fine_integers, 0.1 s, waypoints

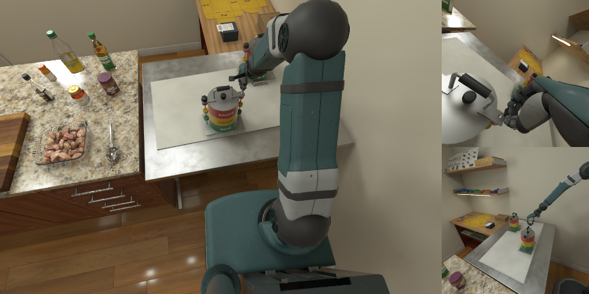R 655 22 264, 0 0 -100, 100 1 0, 17, tips 15 29 124, 24 59 125, 6 62 125. Base. Head -4 62. Camera 3 168 934, 47 -3 -88, -7 -100 0
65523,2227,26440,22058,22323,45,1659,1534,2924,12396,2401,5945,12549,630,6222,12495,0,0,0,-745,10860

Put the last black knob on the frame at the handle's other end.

65416,2421,26395,22132,22298,-18,263,1634,3925,12196,2301,5246,12349,630,5722,12295,2,-1,-3,-606,10717
